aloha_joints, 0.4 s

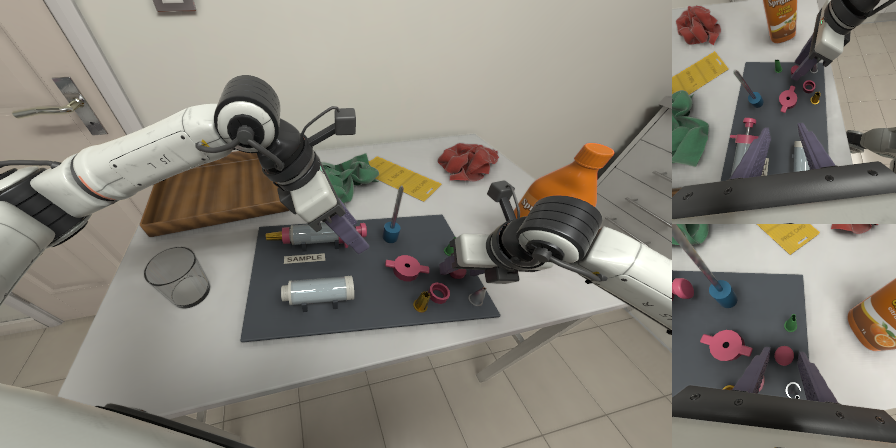R joints 59 43 -65 115 -129 87 53, 509 -159 918, 41 7 -91, 18 -98 1, 51. L joints 73 42 -63 118 -100 80 12, 454 62 1028, 25 -44 -87, -86 -51 1, 51. Torso joints 389. Base. Head 14 45. Camera 149 20 1360, 68 17 -71, 24 -97 0
[1.282, 0.741, -1.098, 2.060, -1.739, 1.395, 0.213, 0.40, 1.036, 0.744, -1.136, 2.002, -2.256, 1.520, 0.926, 0.40, 0.389, 0.000, 0.000, 0.000, 0.243, 0.789]

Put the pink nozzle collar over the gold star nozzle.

[1.320, 0.441, -1.220, 1.969, -1.893, 1.454, 0.437, 0.46, 1.007, 0.967, -0.949, 2.201, -2.017, 1.460, 0.954, 0.40, 0.389, 0.000, 0.000, 0.000, 0.243, 0.789]
